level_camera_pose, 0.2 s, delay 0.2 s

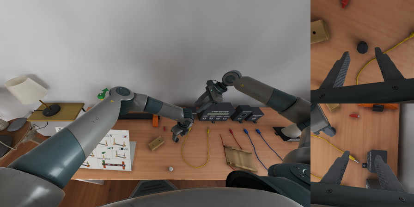R 289 546 454, -38 93 4, 9 0 100, 61. L 161 716 315, 0 100 0, 86 0 52, 60. Base. Head -9 48. Camera 789, 0 75 66, 100 0 0
R572636364462593504509500600061 L540679329500600500586500552060 B500500500 E500500

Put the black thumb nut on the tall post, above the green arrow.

R572637364 L540680329500600500586500552060
